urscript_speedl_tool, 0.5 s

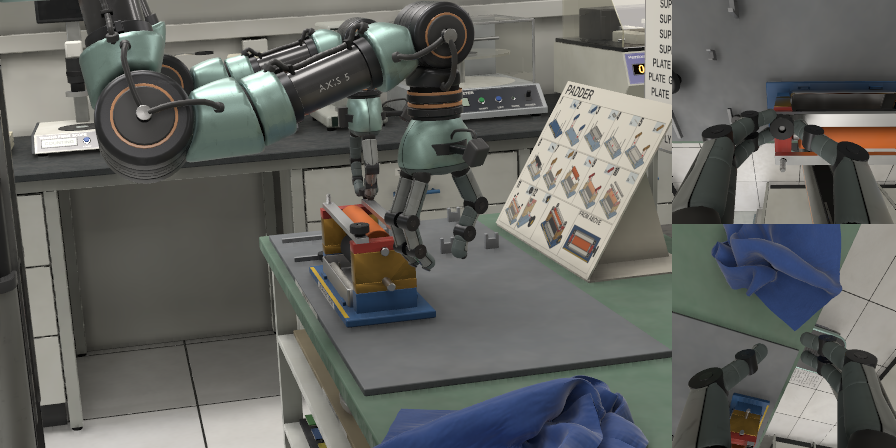R 98 316 1193, 0 100 0, -84 0 -55, 36, tips 0 -27 145, 12 26 147, -12 26 147. L 32 358 1757, 0 100 0, 14 0 -99, 17, tips 0 17 145, 12 -16 146, -12 -17 146. Base. Camera 1332, -1 23 97, 100 5 0

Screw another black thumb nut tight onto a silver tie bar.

speedl(in_tool([0.000, 0.000, 0.000, 0.00, 0.00, 0.00]), a=5) # right
rq_move(182) # right
set_thumb([0.000, 0.000, 0.000]) # right
set_index([0.000, 0.000, 0.000]) # right
set_middle([0.000, 0.000, 0.000]) # right
speedl(in_tool([-0.003, -0.001, -0.001, 0.00, -0.01, 2.11]), a=5) # left
rq_move(251) # left
set_thumb([0.000, 0.000, 0.000]) # left
set_index([0.000, 0.000, 0.000]) # left
set_middle([0.000, 0.000, 0.000]) # left
set_base([0.000, 0.000, 0.000])
